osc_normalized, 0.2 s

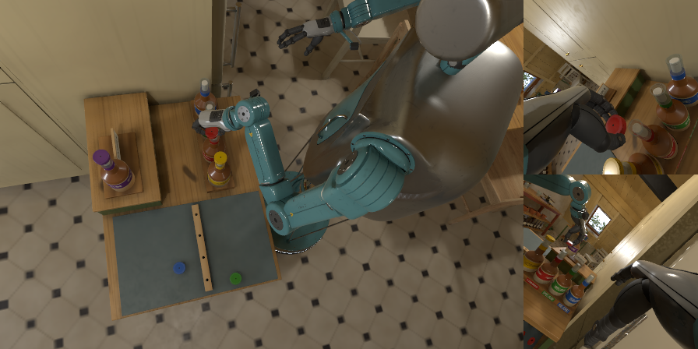R 354 -201 332, 33 34 -88, 62 63 48, 96, tips 15 -12 123, 21 106 124, 4 106 125. L 410 184 278, 0 1 -100, -91 -41 0, 33, tips 15 -23 124, 24 -70 125, 6 -71 125. Base. Camera 165 535 1194, 4 -33 -94, -83 -54 15

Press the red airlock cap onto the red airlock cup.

[0.000, 0.000, 0.000, 0.000, 0.000, 0.000, -1.00, 0.000, 0.000, 0.000, 0.000, 0.000, 0.000, 0.000, 0.000, 0.000, 0.010, -0.087, -0.043, 0.005, -0.013, -0.019, 0.63, 0.006, -0.037, -0.013, -0.006, 0.014, -0.001, 0.002, 0.018, -0.012, 0.000, 0.000, 0.000]
